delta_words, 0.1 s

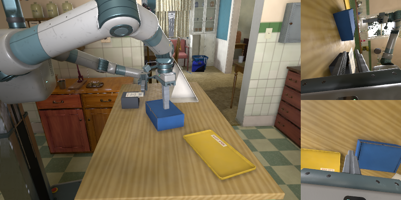R 63 370 802, 4 100 1, -28 0 96, 0. L -64 440 1204, -3 17 -98, -1 -99 -17, 30. Base. Camera 523, -1 39 92, 100 3 0

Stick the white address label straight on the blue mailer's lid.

R right 0 L down 1 near 6 tipaway 0 B500500500
